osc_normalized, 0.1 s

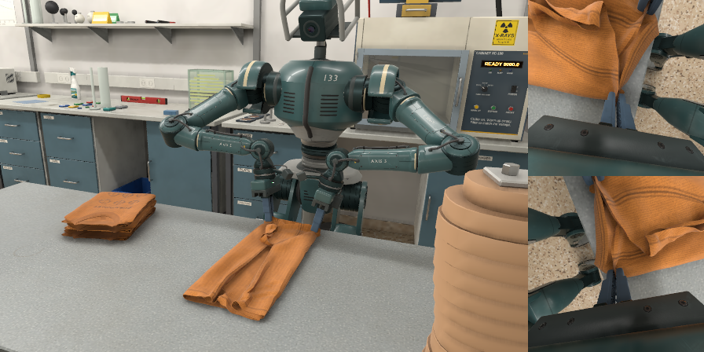R 287 -60 824, 11 18 -98, 99 -5 10, 4. L 297 88 825, 10 -22 -97, -99 -2 -10, 5. Base. Camera 1336 345 1302, -89 -36 -29, -38 92 2

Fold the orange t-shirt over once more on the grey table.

[-0.001, -0.005, 0.046, 0.022, -0.014, 0.003, 1.00, 0.004, 0.004, 0.045, -0.020, -0.010, -0.001, 0.92, 0.000, 0.000, 0.000]
